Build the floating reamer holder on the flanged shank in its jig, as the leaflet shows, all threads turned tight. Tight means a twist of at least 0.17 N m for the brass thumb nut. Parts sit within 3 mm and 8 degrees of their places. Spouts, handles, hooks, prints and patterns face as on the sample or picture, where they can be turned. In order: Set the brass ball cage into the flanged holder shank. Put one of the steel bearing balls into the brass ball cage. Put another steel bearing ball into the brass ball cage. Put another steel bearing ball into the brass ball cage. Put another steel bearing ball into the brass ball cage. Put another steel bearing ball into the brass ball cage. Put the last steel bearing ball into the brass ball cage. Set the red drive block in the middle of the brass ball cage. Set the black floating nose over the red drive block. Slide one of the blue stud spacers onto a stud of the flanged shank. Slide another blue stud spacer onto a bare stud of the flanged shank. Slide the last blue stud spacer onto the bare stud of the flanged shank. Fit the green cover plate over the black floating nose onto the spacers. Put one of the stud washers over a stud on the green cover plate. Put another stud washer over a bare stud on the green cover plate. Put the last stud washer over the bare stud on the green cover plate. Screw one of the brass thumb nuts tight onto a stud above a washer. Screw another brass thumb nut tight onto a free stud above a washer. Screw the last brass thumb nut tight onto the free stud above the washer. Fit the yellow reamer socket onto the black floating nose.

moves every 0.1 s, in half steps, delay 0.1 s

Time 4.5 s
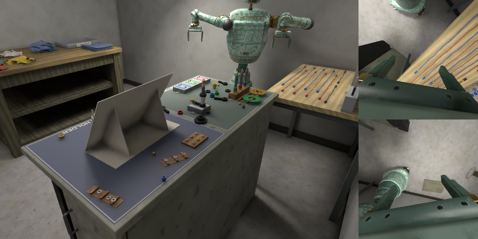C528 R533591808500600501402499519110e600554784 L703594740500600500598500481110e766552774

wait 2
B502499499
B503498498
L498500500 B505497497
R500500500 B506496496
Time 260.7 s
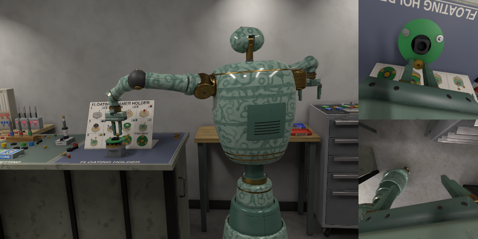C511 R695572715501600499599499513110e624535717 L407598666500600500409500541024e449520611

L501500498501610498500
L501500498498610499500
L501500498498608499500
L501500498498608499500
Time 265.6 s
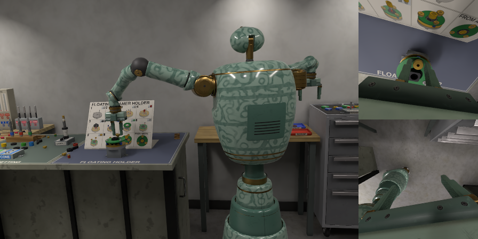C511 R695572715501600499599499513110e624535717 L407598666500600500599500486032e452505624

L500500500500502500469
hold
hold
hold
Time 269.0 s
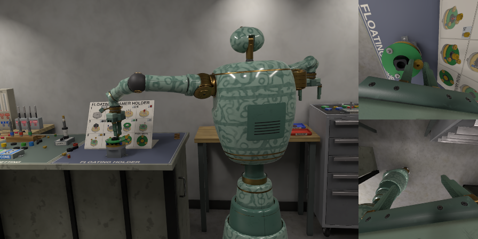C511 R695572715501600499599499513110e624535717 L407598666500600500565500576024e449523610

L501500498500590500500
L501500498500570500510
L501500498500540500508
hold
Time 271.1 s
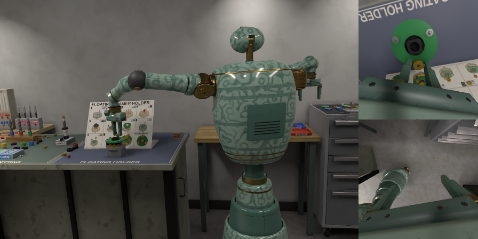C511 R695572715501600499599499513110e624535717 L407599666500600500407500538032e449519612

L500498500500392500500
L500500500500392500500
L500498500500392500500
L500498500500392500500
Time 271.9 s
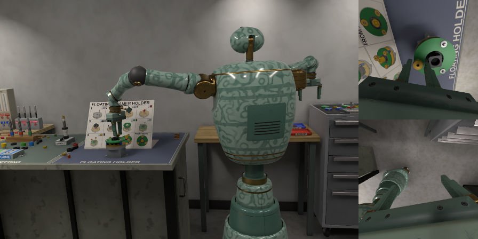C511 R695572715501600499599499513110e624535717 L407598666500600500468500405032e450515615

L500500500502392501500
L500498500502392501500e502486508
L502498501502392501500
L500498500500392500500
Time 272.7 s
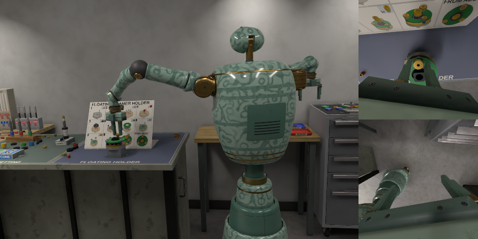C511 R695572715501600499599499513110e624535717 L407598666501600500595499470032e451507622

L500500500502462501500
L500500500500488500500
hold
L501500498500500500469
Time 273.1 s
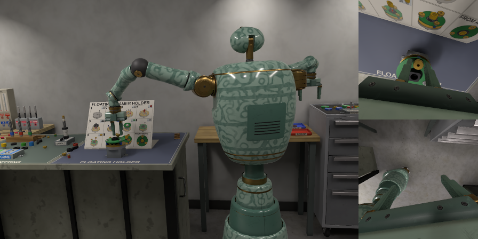C511 R695572715501600499599499513110e624535717 L407598666500600500599500487032e451506623

L501498498
hold
hold
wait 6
L501496498500528500500
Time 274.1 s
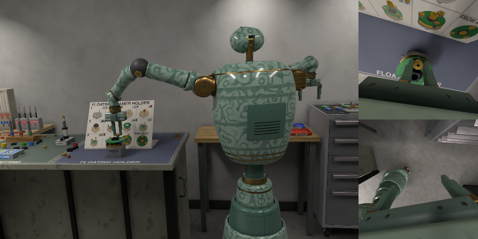C511 R695572715501600499599499513110e624535717 L407598666500600500599500487024e451506623

L501496498500558500500
L501496498500582500500
L501496498500600500500
L501496498500608500500
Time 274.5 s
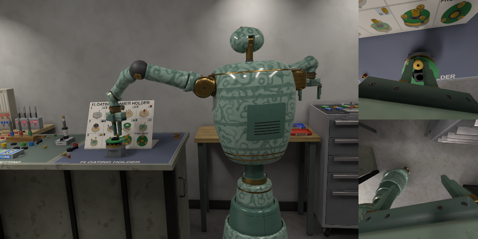C511 R695572715501600499599499513110e624535717 L407598666500600500575500434024e450510619

L499498497500608500500
L501498498500606500500
L501498498498606499500
L501498498498608499500
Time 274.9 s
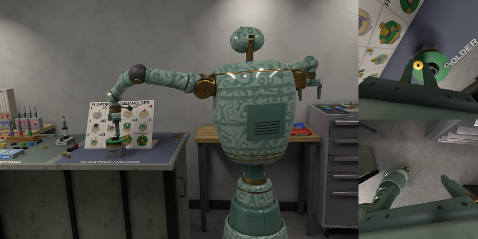C511 R695572715501600499599499513110e624535717 L407598666500600500504500400024e450514615

L499498497500610500500
L499498497500608500500
L501498498498608499500
L501498498498608499500
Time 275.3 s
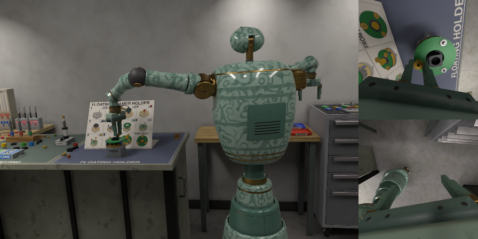C511 R695572715501600499599499513110e624535717 L407598666500600500430500429024e449517613

L501498498500608500500
L501498498500608500500
L501498498500608500500
L501498498498608499500
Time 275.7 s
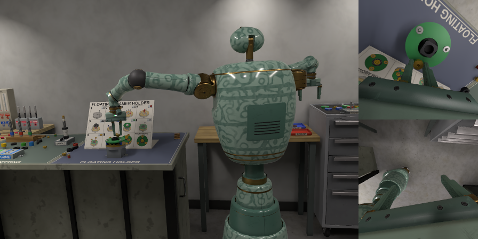C511 R695572715501600499599499513110e624535717 L407598666500600500400500502024e449519612

L501498498498608499500
L501498498499608497500
L501498498501610498500
L501498498500608500500
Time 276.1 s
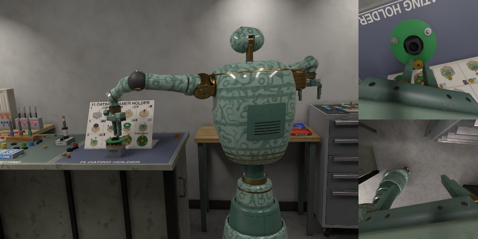C511 R695572715501600499599499513110e624535717 L407598666500600500434500575024e449521611

L501498498500608500500
L501498498500608500500
L501498498500608500500
L501498498498608499500
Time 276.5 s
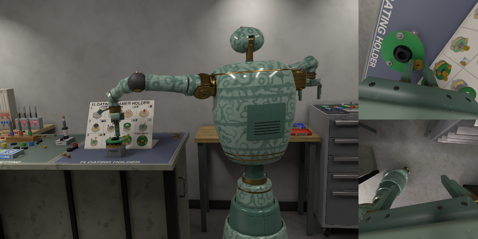C511 R695572715501600499599499513110e624535717 L407599666500600500509500600024e449523610

L502498497498608499500
L502498497500608500500
L502498497500606500500
L502498497500590500500
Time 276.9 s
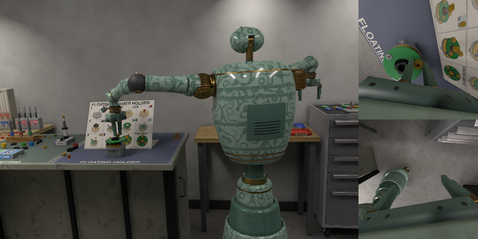C511 R695572715501600499599499513110e624535717 L407599666500600500578500562024e449524610

L502498497498570499510
L502498497498540499507
hold
L500500500
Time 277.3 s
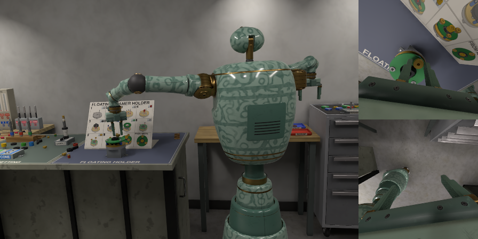C511 R695572715501600499599499513110e624535717 L407598665500600500594500533031e449524610

hold
hold
hold
L500498500500474500500
L500498500500444500500
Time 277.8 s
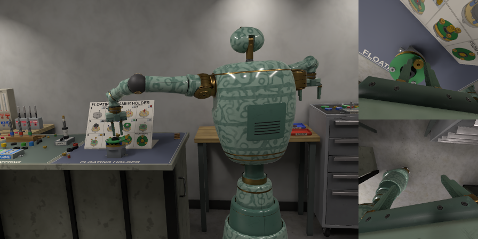C511 R695572715501600499599499513110e624535717 L407598666500600500593500536031e449524610

L500500500502418501500
L501500498502400501500e499502497
L501498498500394500500
L500498500500392500500
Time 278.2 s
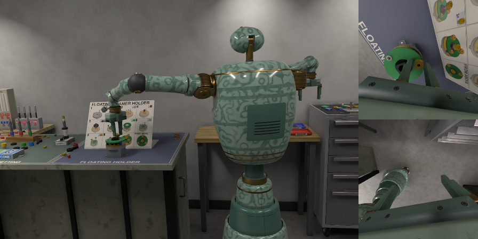C511 R695572715501600499599499513110e624535717 L407598666500600500552499585031e449524610

L500500500499392502500
L502498501499392502500
L501498498500392500500
L501500498500392500500
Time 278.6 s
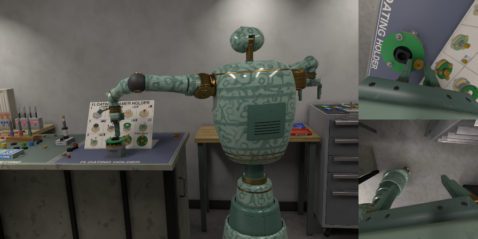C511 R695572715501600499599499513110e624535717 L407598666500600500484500599031e449523610

L500500500500394500500
L500500500500392500500
L500498500499392502500
L501498498499392502500
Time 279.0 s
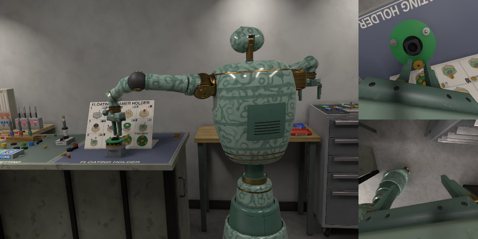C511 R695572715501600499599499513110e624535717 L407599666500600500412501547031e449521612

L501498498502392501500
L500498500502392501500
L500500500500394500500
L500500500500394500500
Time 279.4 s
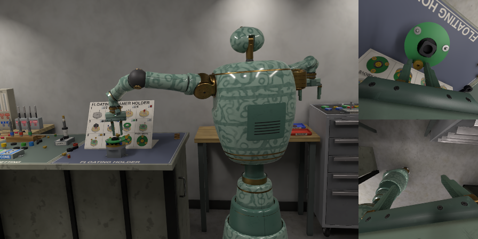C511 R695572715501600499599499513110e624535717 L407598666500600500405500468031e449518613

L500500500500392500500
L501498498500392500500
L501498498500392500500
L500498500501392503500
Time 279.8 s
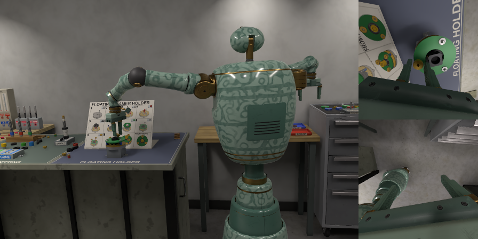C511 R695572715501600499599499513110e624535717 L407598665500600500458500409031e449515614

L500500500499392502500e503488506
L500498500500392500500
L501500498502392501500
L500498500502392501500
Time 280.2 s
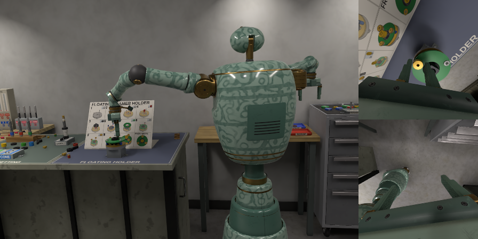C511 R695572715501600499599499513110e624535717 L407598666500600500538500407031e450512617

L500498500500392500500
L500498500500394500500
L500500500500410500500
L500500500502432501500
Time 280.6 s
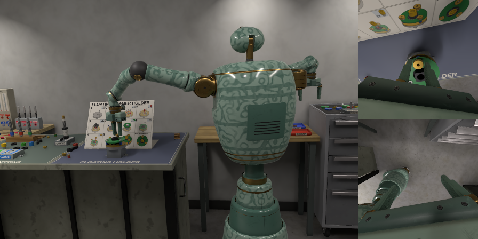C511 R695572715501600499599499513110e624535717 L407598666501600500589499454031e451509620

L501500498502462501500
hold
hold
L500498500500500500469
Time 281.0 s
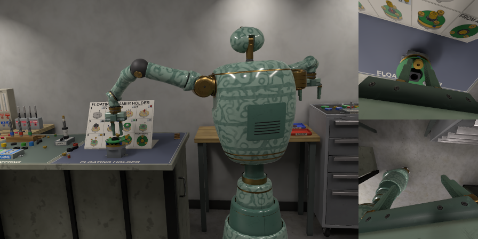C511 R695572715501600499599499513110e624535717 L407599666500600500599500486031e451507622

hold
hold
hold
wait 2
L500498500500528500500
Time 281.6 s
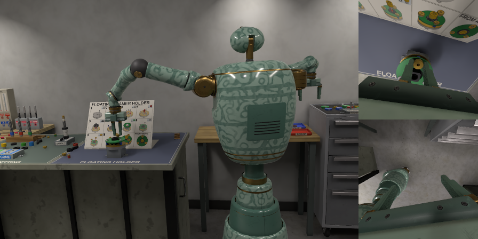C511 R695572715501600499599499513110e624535717 L407598666500600500599500486024e451507622

L500498500500558500500
L501498498500584500500
L501498498500600500500
L501498498498606499500
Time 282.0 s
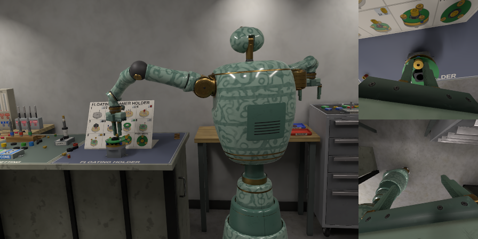C511 R695572715501600499599499513110e624535717 L407599666500600500581500441024e451509619

L503498499498608499500
L503498499500606500500
L503498499499606497500
L501498498499608497500
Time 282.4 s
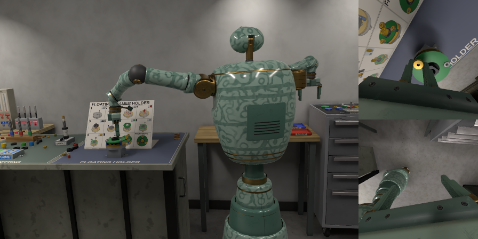C511 R695572715501600499599499513110e624535717 L407599666500600500503500400024e450514615

L501498498500608500500
L501498498500608500500
L501498498500608500500
L502498497498608499500
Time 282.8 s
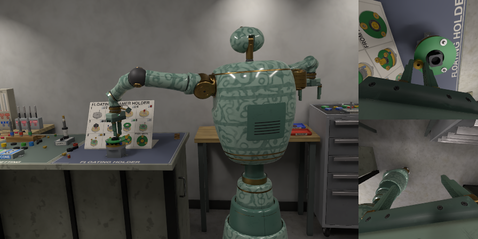C511 R695572715501600499599499513110e624535717 L407599666500600500429500429024e449517613

L502498497498608499500
L502498497498608499500
L502498497500608500500
L502498497499608497500
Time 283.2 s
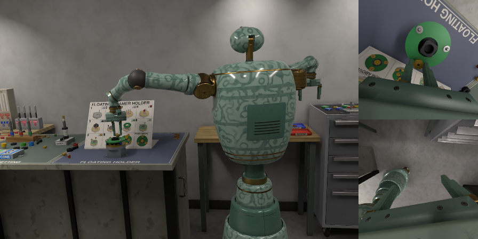C511 R695572715501600499599499513110e624535717 L407599666500600500400500503024e449519612

L500498496498608499500
L499498497500608500500
L499498497500608500500
L499498497500608500500
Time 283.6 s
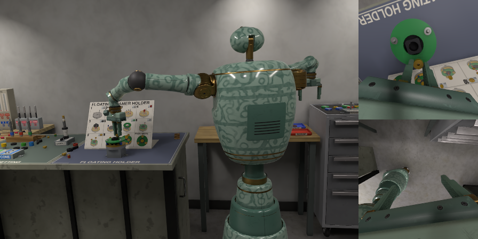C511 R695572715501600499599499513110e624535717 L407599666500600500427500568024e449521611

L499498497500608500500
L499498497500608500500
L501498498500610500500
L501498498498608499500
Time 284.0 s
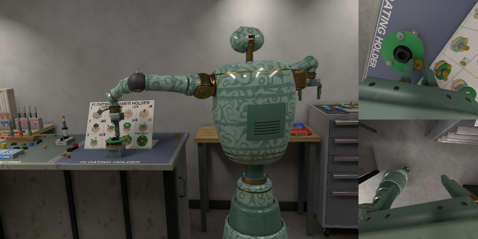C511 R695572715501600499599499513110e624535717 L407598666500600500509500600024e449523610

L501498498498610499500
L501500498500610500500
L502500497500606500500
L501500498500592500500
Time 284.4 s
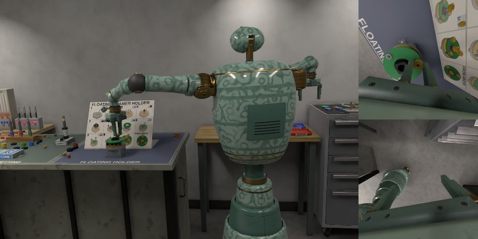C511 R695572715501600499599499513110e624535717 L407598666500600500578500562025e449524610

L498500499500570500500
L498500499500540500500
hold
hold
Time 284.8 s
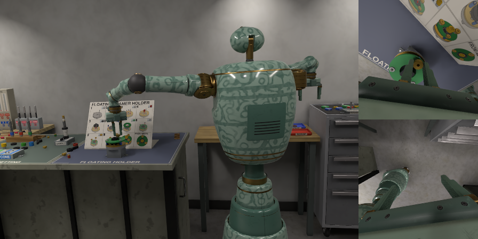C511 R695572715501600499599499513110e624535717 L407598666500600500594500533024e449524610

hold
L499498497500500500510
L499498497500500500507
hold
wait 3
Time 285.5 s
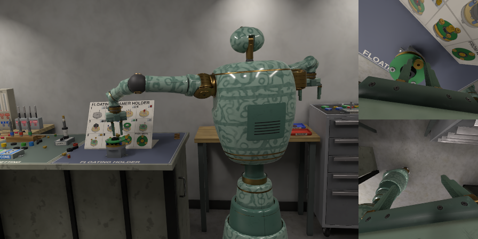C511 R695572715501600499599499513110e624535717 L407598665500600500594500533031e449524610

L502494501
L502484501
L502466504500498500503e500502496
L505446515500492500500
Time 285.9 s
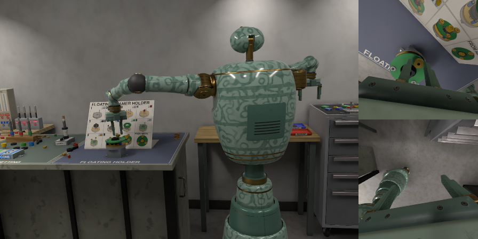C511 R695572715501600499599499513110e624535717 L407596666500600500594500533031e449524609

L514434531500484500500
L524428551500474500500
L528424564500466500500
L530424568500462500500
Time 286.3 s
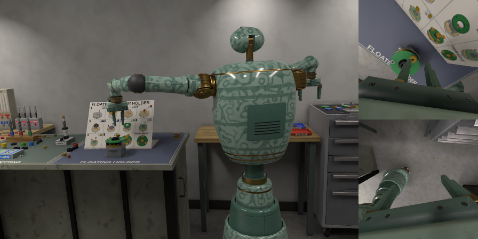C511 R695572715501600499599499513110e624535717 L410581674500600500588500547034e448525613

L528430564498464499500
L526436559498468499500
L521448547500474500500
L513464533500482500500
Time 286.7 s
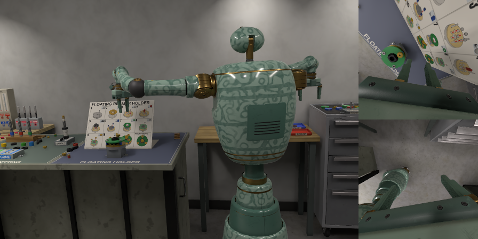C511 R695572715501600499599499513110e624535717 L416566687500600500574500568034e447533626

L508480518500490500500
L505492507
L502498501500498500500
hold
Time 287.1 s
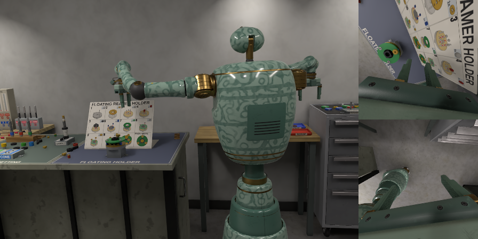C511 R695572715501600499599499513110e624535717 L418562691500600500569500572034e447534630

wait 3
L501500498
hold
L501500498
hold
hold
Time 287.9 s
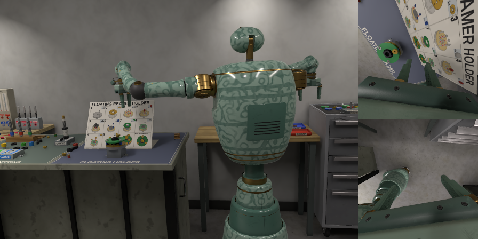C511 R695572715501600499599499513110e624535717 L418563691500600500569500573034e447534630

hold
B499501499
B498502498
B496504497
B495506496
B493508495
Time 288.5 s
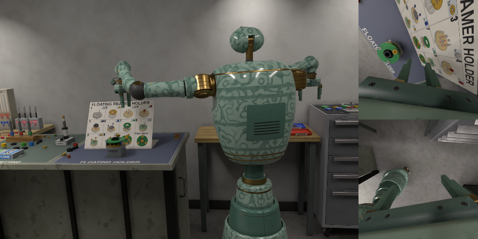C511 R695572713501600499599500512110e624535715 L417563690500600500569500572034e445534629

B492510494
B490511492
B489513491
B487515490
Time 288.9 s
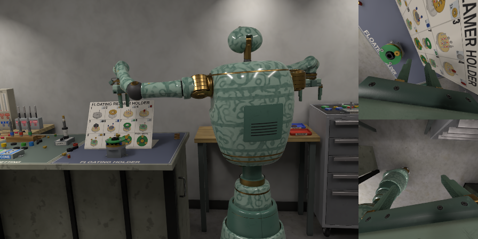C511 R693572706501600499599499510110e622535709 L415563690500600500571500571034e441534628

B486516489
B484518487
B483519486
B482521486
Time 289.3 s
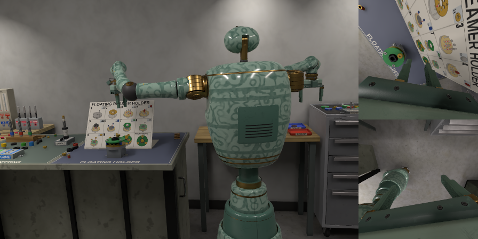C511 R689572695501600499600499506110e618535700 L411563688500600500573500568034e435534626

B481523485
B480524483
B478525482
B477527482
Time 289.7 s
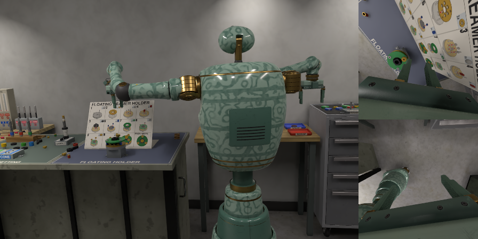C511 R684572680501600499600499502110e613535688 L405563687500600500576500565034e426534623

B476528481
B475529480
B474530479
B473531478
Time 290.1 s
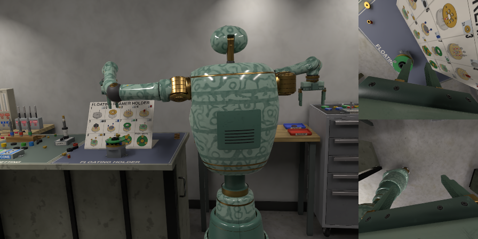C511 R676572662500600499600499496110e605535674 L398563686500600500580500560034e415534621

B473532478
B472534477
B471534477
B470534476
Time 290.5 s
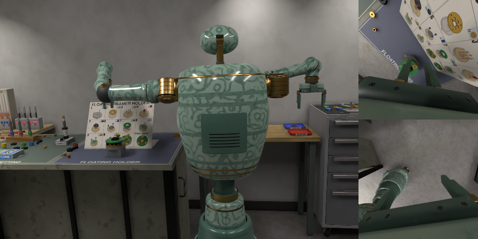C511 R666572642500600499599500489110e596535659 L391563685500600500584500554034e403534619

B470535476
B469537475
B469537475
B469538474
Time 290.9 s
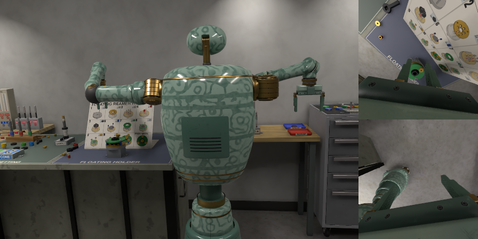C511 R655572624500600499598500482110e588535647 L383562684500600500587500549034e392534617

B468538474
B468538474
B468538474
L500500500 B468538474
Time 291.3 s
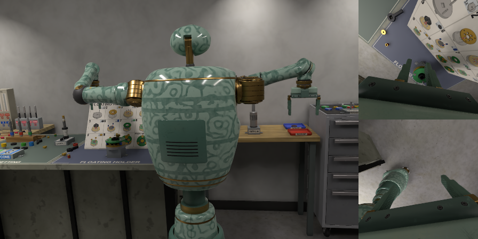C511 R638572600500600499596500474110e572535627 L373563684500600500591500541034e374534617

B468538474
B468538474
B468538474
B468537474
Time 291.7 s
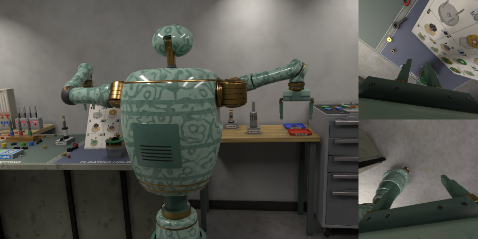C511 R622572580500600499594499466110e557535612 L363563686500600500594500533034e360534618

B468537475
B468537475
B469536475
B470536475
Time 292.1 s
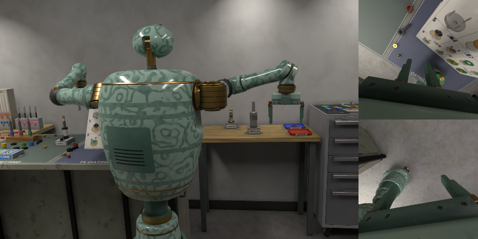C511 R604572562500600499591499459110e542535599 L354563687500600500597500526034e346534620

B470536476
B471535476
B472533477
B472532478
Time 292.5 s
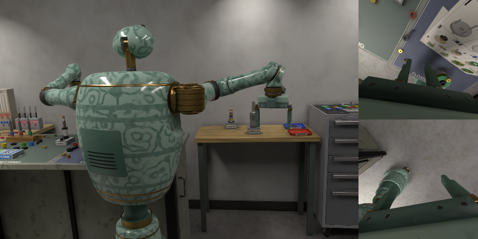C511 R585572546500600499588499452110e527535588 L346563689500600500598500519034e333534623

B473532478
B474531479
B474530479
B475529480
